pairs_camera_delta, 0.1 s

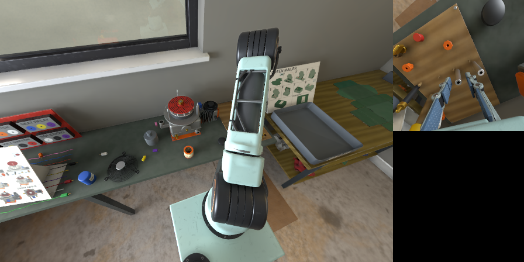R 283 -82 926, -1 46 89, -100 4 -4, 42. Base. Camera 1539, 0 -61 -79

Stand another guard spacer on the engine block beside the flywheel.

position x=+0 y=+0 z=+0 rotation rx=+0.0 ry=+0.4 rz=-0.3 grip=-40 | base forward=+0 left=+0 turn_left=+0.0
